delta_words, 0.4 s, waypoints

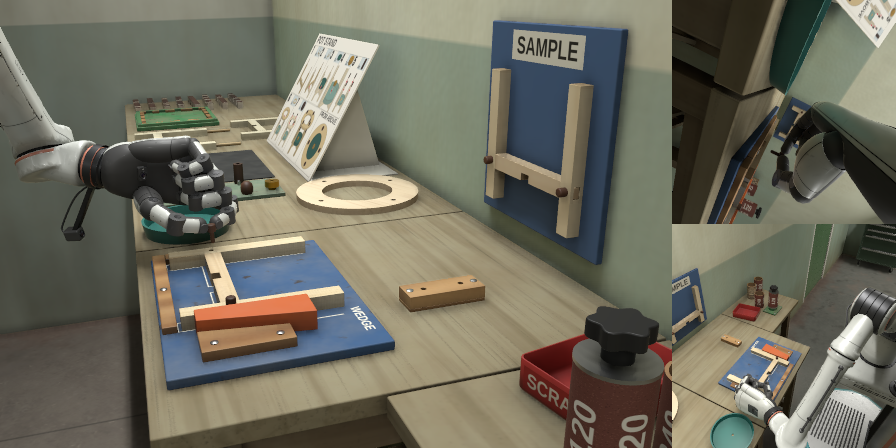R -174 301 871, 63 23 -74, 76 0 65, 0, tips 25 52 155, 26 78 156, 9 62 96, -14 59 86, -30 57 77. Base. Camera 362, -1 33 94, 100 2 0

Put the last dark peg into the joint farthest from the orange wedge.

R left 2 down 6 near 1 tipaway 0 open 1t500502499i500498499m500500500r500500499l501500500 B500500500
